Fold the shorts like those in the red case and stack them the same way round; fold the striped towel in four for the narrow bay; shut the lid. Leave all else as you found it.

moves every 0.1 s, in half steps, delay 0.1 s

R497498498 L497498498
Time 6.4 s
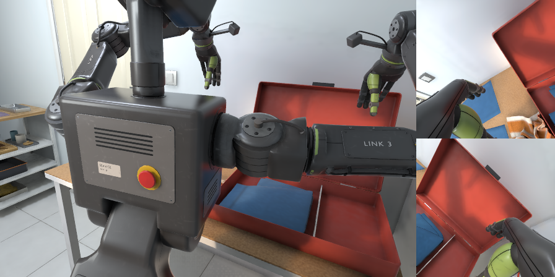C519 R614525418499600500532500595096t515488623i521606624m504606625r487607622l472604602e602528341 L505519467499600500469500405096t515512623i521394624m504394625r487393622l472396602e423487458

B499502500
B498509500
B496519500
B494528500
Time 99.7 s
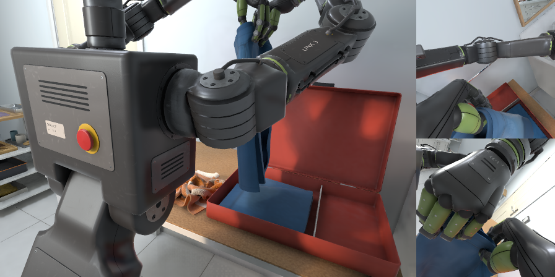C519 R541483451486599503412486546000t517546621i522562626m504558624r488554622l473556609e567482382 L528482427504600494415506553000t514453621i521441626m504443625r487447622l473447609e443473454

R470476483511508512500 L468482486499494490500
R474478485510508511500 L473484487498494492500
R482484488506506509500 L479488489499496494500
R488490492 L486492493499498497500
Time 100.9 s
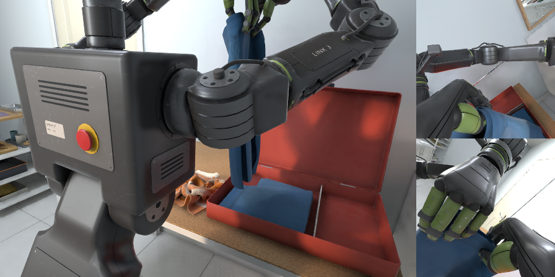C519 R534478447477596512418474550000t517546621i522562626m504558624r488554622l473556609e572484375 L521478423512599494413514548000t514453621i521441626m504443625r487448622l473447609e433472457

hold
hold
B500504500
B500510500
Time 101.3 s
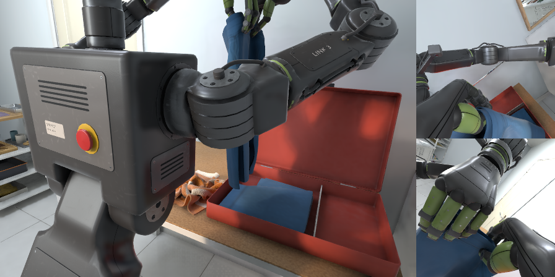C519 R534478447477596512418474550000t517546621i522562626m504558624r488554622l473556609e572484375 L521478423512599494413514548000t514453621i521441626m504443625r487448622l473447609e433472457

B500519500
B501527500
B501534500
B501541500
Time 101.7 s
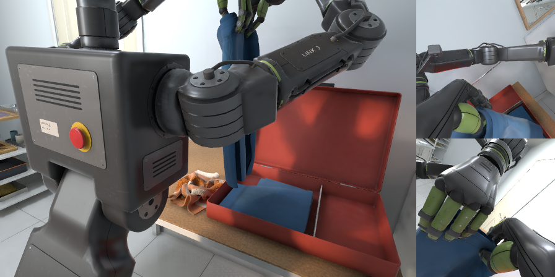C519 R529478450477596513418473550000t517546621i522562626m504558624r488554622l473556609e565484379 L515478426512599494413513548000t514453621i521441626m504443625r487448622l473447609e426472461

B501548500
B501553500
B501557500
B501560500
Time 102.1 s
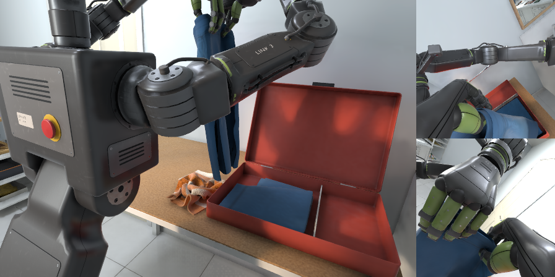C519 R513478459477596512418474550000t517546621i522562626m504558624r488554622l473556609e548484389 L500478435512599494413514548000t514453621i521441626m504443625r487448622l473447609e409472471

B502563500
B502566500
B501567500
B501566500
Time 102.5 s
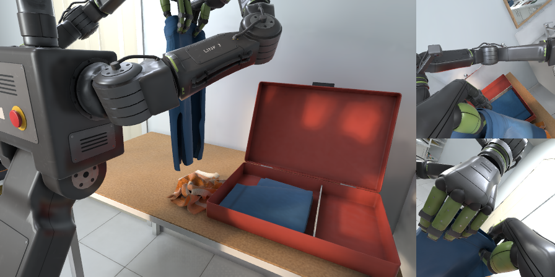C519 R487478474477596513418474550000t517546621i522562626m504558624r488554622l473556609e524484403 L473478450512599494413514548000t514453621i521441626m504443625r487448622l473447609e385472485

B501565500
B501563500
B501560500
B502556500
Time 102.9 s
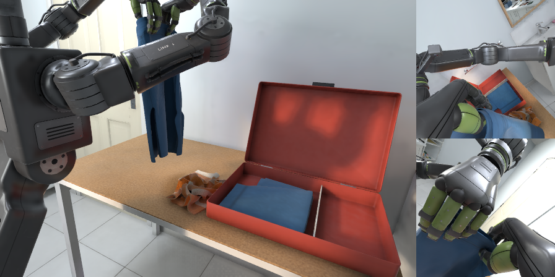C519 R461478489477597512418474550000t517546621i522562626m504558624r488554622l473556609e500484417 L448478465512599493413514548000t514453621i521441626m504443625r487448622l473447609e361472499

B501551499
B501545500
B501539500
B501533500
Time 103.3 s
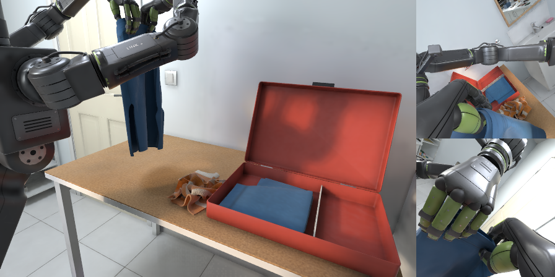C519 R442478500477597512418474551000t517546621i522562626m504558624r488554622l473556609e480484428 L428478477512599493413514548000t514453621i521441626m504443625r487448622l473447609e341472510

B500524500
B500517500
B500509500
hold
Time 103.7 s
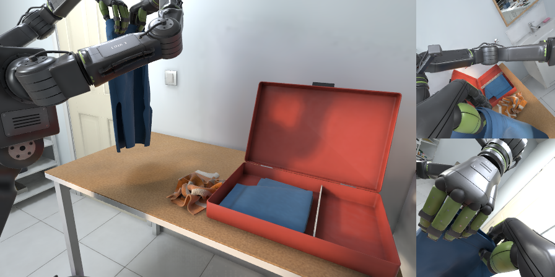C519 R431478506477597512418474550000t517546621i522562626m504558624r488554622l473556609e470484433 L418477482512599493413514548000t514453621i521441626m504443625r487448622l473447609e331472516

hold
B500500500
R496498499 L496498499
R480496506 L480496509
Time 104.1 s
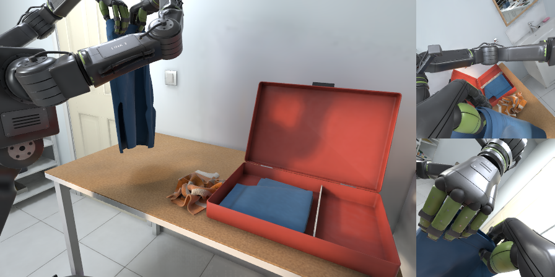C519 R432478506477596513418474550000t517546621i522562626m504558624r488554622l473556609e470484434 L419478482512599494413514548000t514453621i521441626m504443625r487448622l473447609e331472516

R464496515502500501500 L464496515
R449498524502500504500 L448498525
R436500532503500507500 L435498534
R429500535505500508500 L428498537e441516521
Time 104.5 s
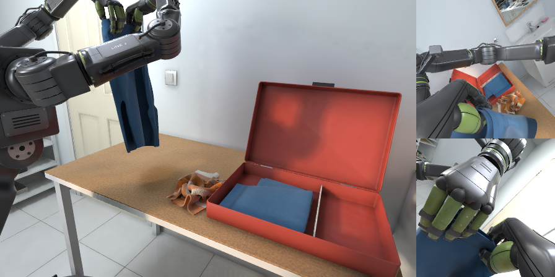C519 R426478509475596513418472550000t517546621i522562626m504558624r488554622l473556609e468484437 L412477485512599494413514548000t514453621i521441626m504443625r487448622l473447609e325473518

R427498536505502508500 L427500536500498500500e437516519
R428498534505502508500 L427500536e440518516
R428500534505500508500e475498531 L427498536e441520514
R429502535505500508500e475498531 L428500537e445520512
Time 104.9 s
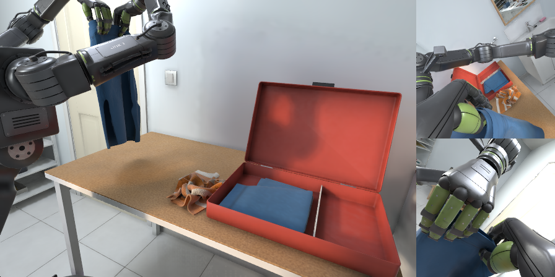C519 R411478517470594516420466550000t517546621i522562626m504558625r488554622l473556609e464485443 L397478493513599493413514547000t514453621i521441626m504443625r487448622l473447609e312477523

R429500535506502509500e474500533 L428500537
R430500533505502510500e473506535 L429500535
R430500533503500509500e467504536 L429502535
R430500533506500509500e465502535 L429502535501498503500
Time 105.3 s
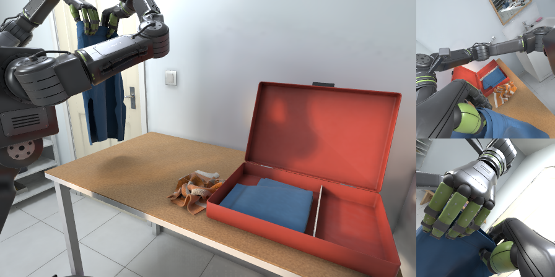C519 R395479526465592519423460549000t517546621i522562626m504558625r488554622l473556609e458485450 L382478502513599493413514547000t514453621i521441626m504443625r487448622l473447609e299482524

R430502533506502509500 L429502535
R433502533505502508500 L432500534
R433502533505500508500 L432500534500500500500
R432502532505500508500 L432502534
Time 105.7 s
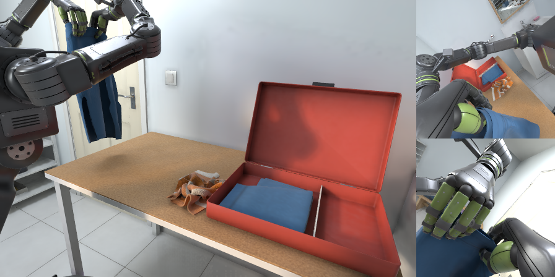C519 R382479533460589522425454548000t517546621i522562626m504558625r488554622l473556609e450485458 L368479509512599493412514546000t514453621i521441626m504443625r487448622l473447609e288487524

R432502532505500508500e455502533 L432504534e454516489
R432504532505500508500e451500530 L432504534
R434504531505502508500 L432504534
R434508531505502508500e445502529 L433506533
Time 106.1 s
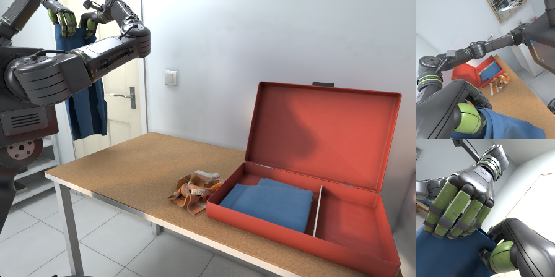C519 R364480543455586524428449547000t517546621i522562626m504558625r488554622l473556609e440485465 L351480519512599493412514546000t514453621i521441626m504443625r487448622l473447609e278491522

R434508531505500508500e441494524 L433508533
R434510531505500508500e438492522 L433510533
R434514531505500508500e437496519 L433514533
R442528527506500509500e452514519 L442528527502500501500
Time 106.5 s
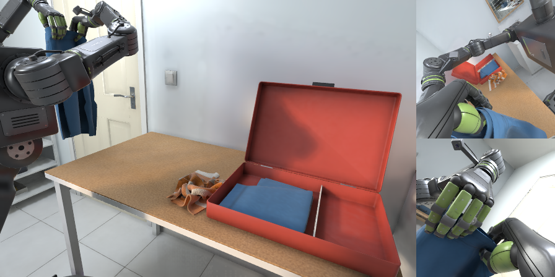C519 R350483551450583526431444546000t517546621i522562626m504558625r488554622l473556609e428484470 L336483527512599493412514546000t514453621i521441626m504443625r487448622l473447609e270495519

R456544519506500509500 L456544519502500504500
R476560511505500508500 L475560512504500505500
R492570502 L492570505504500505500
R499574497 L498574499502500504500
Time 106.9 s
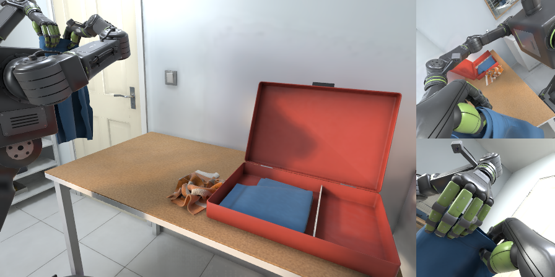C519 R339493556446579529434439544000t517546621i522562626m504558625r488554622l473556609e422490473 L325492532511599494412512546000t514453621i521441626m504443625r487448622l473447609e263501516

R499574494e509538508 L498576496502500504500
R496574495 L497576498
R496574495 L497576498501500503500
R498576496 L498578499502500504500e470516473
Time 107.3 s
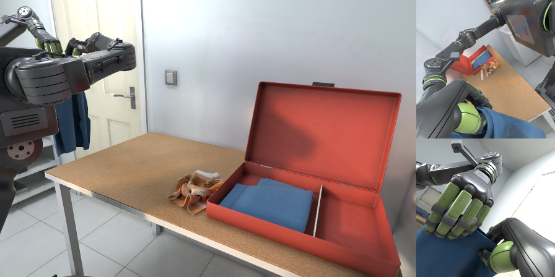C519 R338510557446579529435438544000t517546621i522562626m503558625r488554622l473556609e426499475 L325509533508600495412509547000t514453621i521441626m504443625r487448622l473447609e255508512

R501576498 L501576498
R502576497 L502576497502500501500
R502576497 L501576496502498504500
R502574494499500497500 L501576496
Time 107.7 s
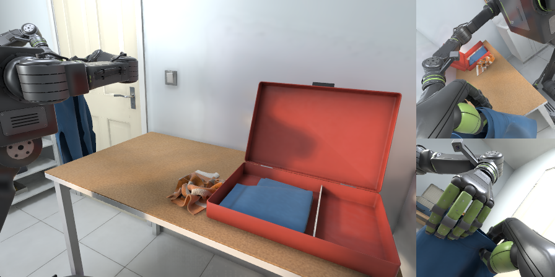C519 R338527557446579529434438544000t517546621i522562626m503558625r488554622l473556609e427511475 L325527533507600496412508547000t514453621i521441626m504443625r487448622l473447609e250511506

R503574492498500496500e494536501 L503576495502500501500
R504574493499500494500 L506576494502500501500
R507574493499500494500 L510576492502500504500
R510572492498500496500 L513576492
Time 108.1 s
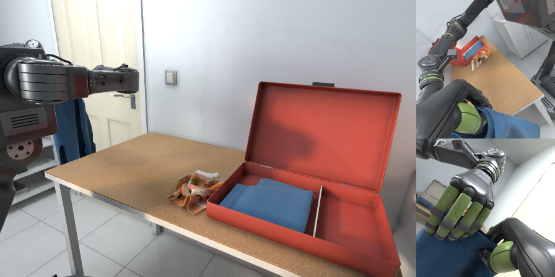C519 R338545557448581528433441544000t517546621i522562626m503558625r488554622l473556609e427520475 L325544533505600497411505546000t514453621i521441626m504443625r487448622l473447609e247514503

R513572492498500496500 L513574492503500502500
R514574490498500496500 L511576490
R512572489498500496500 L512574489502500501500
R514574490498500496500e491540492 L515574488501500503500
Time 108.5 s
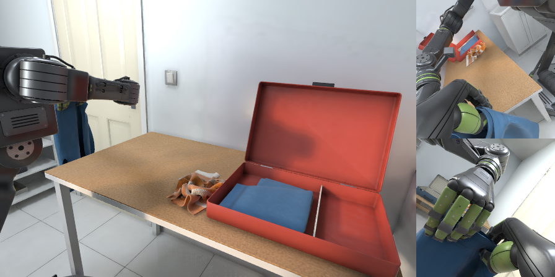C519 R341562555451583527431444545000t517546621i522562626m503558625r488554622l473556609e427530473 L327562531503600499411503546000t514453621i521441626m504443625r487448622l473447609e246516502

R514572490498500496500 L515574491
R517574489498500496500 L517576489502500501500
R515572488499500497500 L517574489503500502500
R515570488499500497500 L515572488e516514515
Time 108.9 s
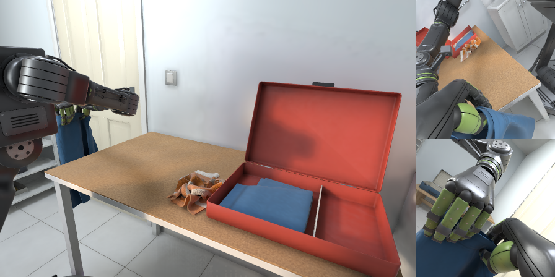C519 R344579554453585525429447547000t517546621i522562626m504558625r488554622l473556609e426540471 L330579530501600499411502546000t514453621i521441626m504443625r487448622l473447609e248520504

R515570488498500496500 L516574487502500501500
R513558492498500496500 L514560490502500501500
R510544492 L511546490
R506522494 L506522494502500501500
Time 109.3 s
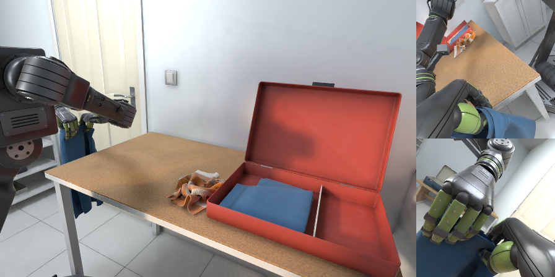C519 R347595552455586524428449547000t517546621i522562626m504558625r488554622l473556609e423549467 L334595528500600500411500547000t514453621i521441626m504443625r487448622l473447609e252524507

L503506495
hold
hold
hold
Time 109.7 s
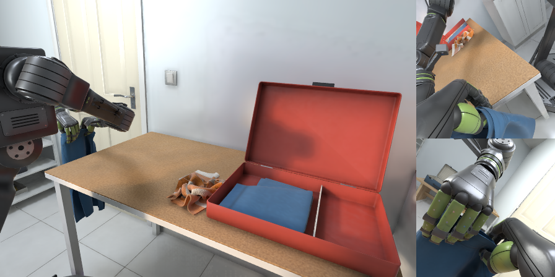C519 R348598551456586524428450547000t517546621i522562626m504558625r488554622l473556609e422552467 L334598527500600500411500547000t514453621i521441626m504443625r487448622l473447609e253525508

hold
L501496498
R503494495 L504496498
L506496499
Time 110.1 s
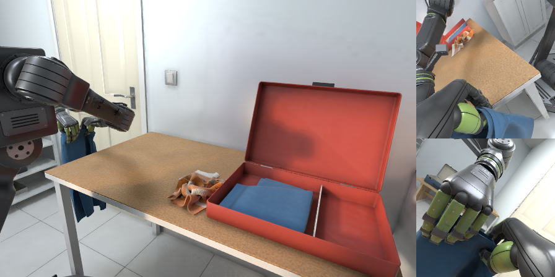C519 R348598552456586524428450547000t517546621i522562626m504558625r488554622l473556609e422551467 L334598527500600500412500547000t514453621i521441626m504443625r487448622l473447609e253525508

L504496498
hold
hold
hold
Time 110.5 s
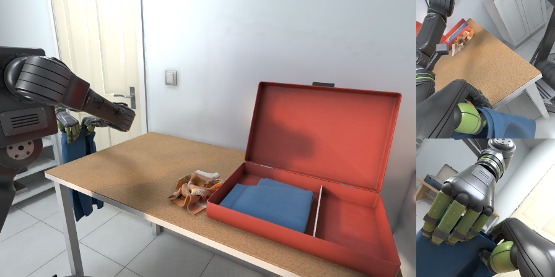C519 R348598551456586524428450547000t517546621i522562626m504558625r488554622l473556609e423551466 L335598527500600500411500547000t514453621i521441626m504443625r487448622l473447609e253525508

R505502496498500499500 L506504494500498500500
R512508493 L515510491
R518516490497498498500 L526516486500496500500
R525520488495498497500e506498499 L533520483
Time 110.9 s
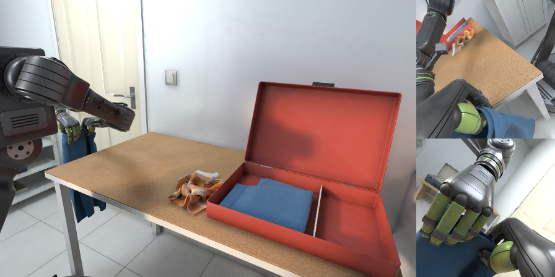C519 R349599551456587523427451548000t517546621i522562626m504558625r488554622l473556609e423552466 L336599527500600500411500546000t514453621i521441626m504443625r487448622l473447609e254526509

R528520487495498497500 L535522482500496500500
R530518486495498497500 L538520482501494498500
R531516485495498497500 L538516482501494498500
R533512483495498497500 L538512479500496500500
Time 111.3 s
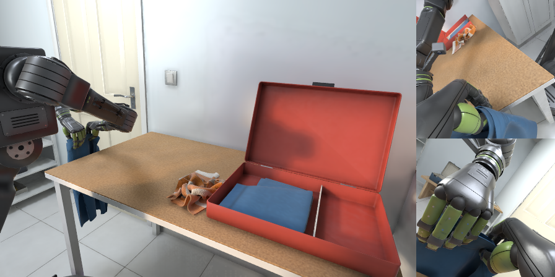C519 R355604549458589519425454548000t517546621i522562626m504558625r488554622l473556609e425552465 L344604524500600500410500543000t514453621i521441626m504443625r487448622l473447609e258529512

R533508483496498495500 L540510479500496500500
R535506482497498493500 L540508479
R536504481495498492500 L540506479
R536504481495498492500 L542504480502498501500
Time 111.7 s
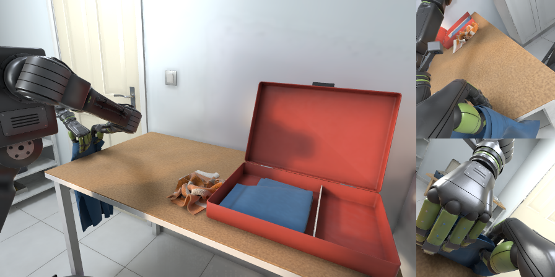C519 R362607546461591516423458548000t517546621i522562626m504558625r488554622l473556609e430552463 L352607520500600500408500540000t514453621i521441626m504443625r487448622l473447609e263533515

R536502481495498492500e528484497 L543502478e532508516
R538502479495500492500e529482495 L543500478
R539502480495500492500e528484494 L543500478
R539500480495498492500 L543500478501498498500
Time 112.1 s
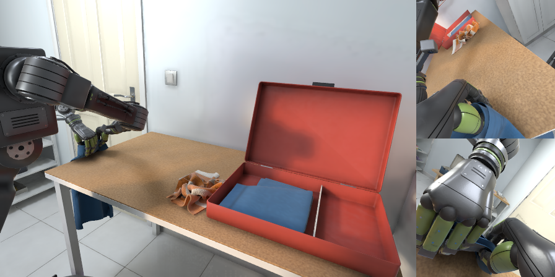C519 R370608542466593512420465549000t517546621i522562626m503558625r488554622l473556609e437549462 L361609516499600500408499539000t514453621i521441626m504443625r487448622l473447609e270535518

R540500479498498492500 L543498478
R540496479498500492500 L541496477
R540496479497500493500 L543496478
R540498479497500493500 L543498478
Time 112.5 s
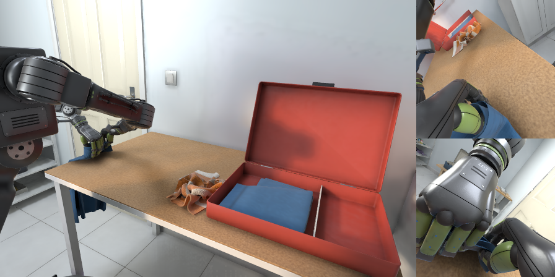C519 R378609538472595510418471550000t517546621i522561626m503559625r488554622l473556609e444546460 L370609512500600501408500538000t514453621i521441626m504443625r487448622l473447609e277538521

R540498479497500493500 L543498478
R540496479497500493500 L544496476498500499500
R540498479497498493500e525482488 L541496477
R540498479497498493500 L539498477
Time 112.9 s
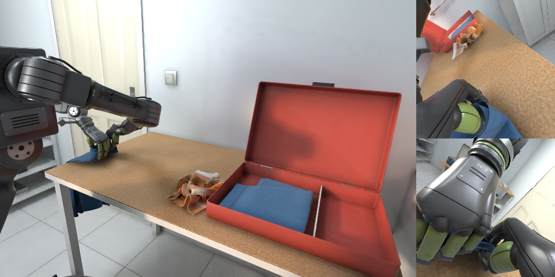C519 R387609534476597508417475550000t517546621i522561626m503559625r488554622l473556609e450544456 L379609508500600500408500539000t514453621i521441626m504443625r487448622l473447609e285541523

R533496483499500494500 L534498481
R523498486 L523498486
R513498492499500497500 L513498492
hold
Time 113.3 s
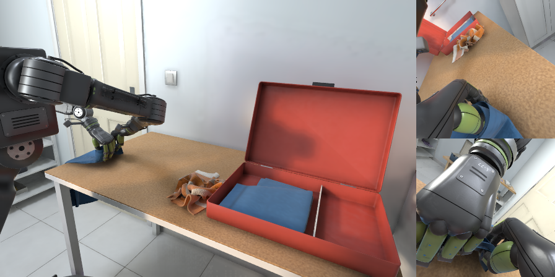C519 R394609531480598507416479550000t517546621i522561626m503559625r488554622l473556609e455541454 L386609505500600500408500539000t514453621i521441626m504443625r487448622l473447609e292544524

hold
hold
hold
hold
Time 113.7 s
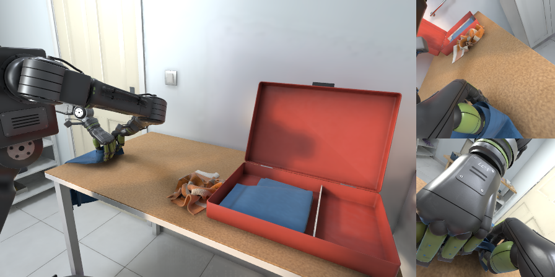C519 R395609530480598506416480550000t517546621i522561626m503559625r488554622l473556609e455541454 L386609504500600500408500539000t514453621i521441626m504443625r487448622l473447609e292544524

hold
hold
R499498497
hold
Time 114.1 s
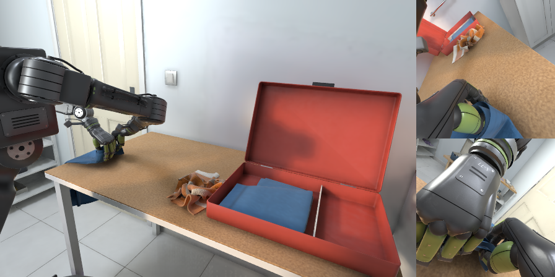C519 R395609530480598507416480550000t517546621i522561626m503559625r488554622l473556609e455541454 L386609504500600500408500539000t514453621i521441626m504443625r487448622l473447609e292544524

hold
hold
hold
hold
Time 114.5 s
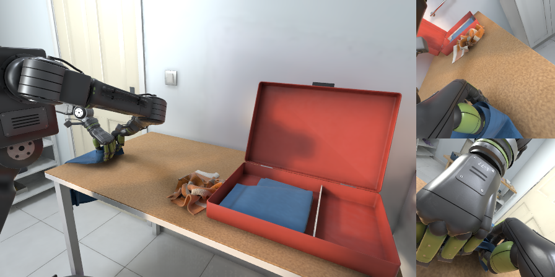C519 R395609530480598507416480550000t517546621i522561626m503559625r488554622l473556609e455541454 L386609504500600500408500539000t514453621i521441626m504443625r487448622l473447609e292544524

R513498492 L511496490e514496504
R524498485 L524496485
R538496479 L539496480499500497500
R548496474 L549496472
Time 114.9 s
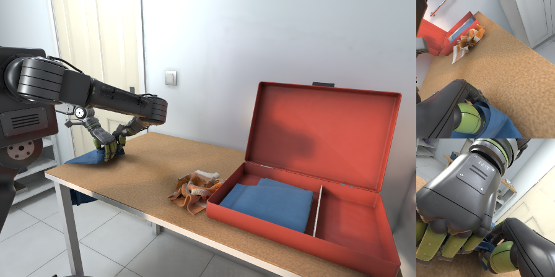C519 R397609529480598507416480550000t517546621i522561626m503559625r488554622l473556609e456541452 L388609503500600500408500539000t514453621i521441626m504443625r487448622l473447609e294544524

R554496473500502500500 L553496470499498497500
R554496473e527496470 L553496470499498497500
R551498473e524494470 L552496472499500494500
R551496473e522496469 L552494472
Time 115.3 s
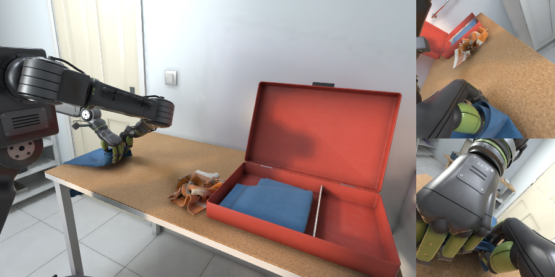C519 R408609524480598507416480551000t517546621i522561626m503559625r488554622l473556609e463541445 L399609498502600499407502538000t514453621i521441626m504443625r487448622l473447609e304547524

R551496473e521500468 L549496472499500497500
R551496473e520498470 L550496471499498497500
R551496473e519498472 L550496471499498494500
R551496473500502500500e518498473 L549494472
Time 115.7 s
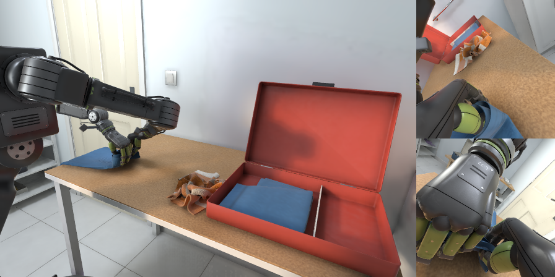C519 R419608518480598507416480551000t517546621i522561626m503559625r488554622l473556609e468540438 L410608493504600498407504537000t514453621i521441626m504443625r487448622l473447609e314549522

R549496472e517498470 L549494472499500497500
R549494472e515498474 L549496472499500497500
R548496474e512498474 L546496473499500494500
R550498475e511498476 L546496473499498494500
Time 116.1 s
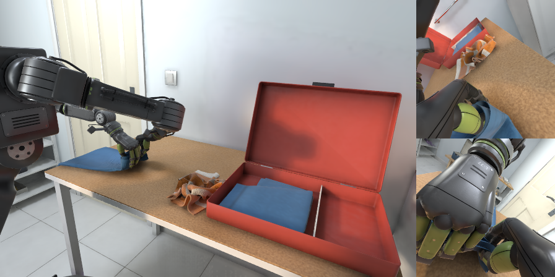C519 R430608513480598507417479551000t517546621i522561626m503559625r488554622l473556609e472539431 L421608487506600498407507537000t514453621i521441626m504443625r487448622l473447609e325551520

R548496474498502499500e511496479 L546496473499498494500
R548494474e511494476 L546496473499500494500
R550494475499502497500e510494478 L545494472497500493500
R549496472e510496478 L545494472497498493500
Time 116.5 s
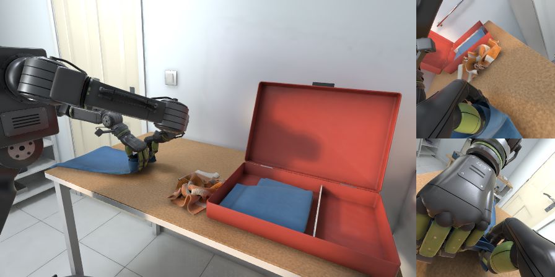C519 R441607507481598507417480552000t517546621i522561626m503559625r488554622l473556609e475538425 L432608482510599497408510537000t514453621i521441626m504443625r487448622l473447609e334553516

R548494474498502499500e508498481 L544494474497498493500
R548494474e507492478 L544494474497500493500
R547494476501502498500 L545494475497500493500
R547494476499502497500 L544494474497500493500
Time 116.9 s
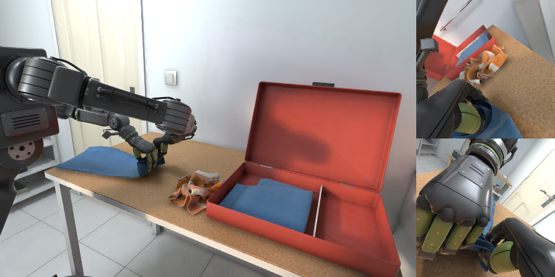C519 R452607501481598507418481553000t517546621i522561626m503559625r488554622l473556609e477537420 L442607476514599494408515536000t514453621i521441626m504443625r487448622l473447609e342554511

R548492474499502497500 L544494474497498493500
R548494474499502497500 L544494474497498493500
R548494474498504499500 L543494471497500493500
R544494474 L541494474499500494500
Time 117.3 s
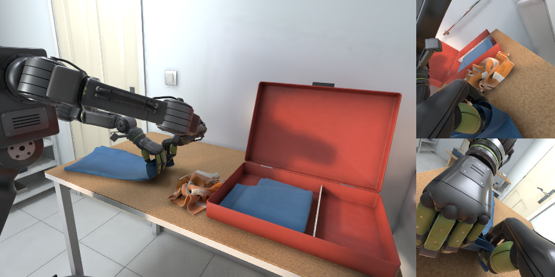C519 R463606496483598507418482555000t517546621i522561626m503559625r488554622l473556609e478536415 L453606471518598492408520535000t514453621i521441626m504443625r487448622l473447609e350555505

R536494478499502497500 L533494479499500494500
R526494486 L523494484
R512494493 L508496491499498497500
L501496496
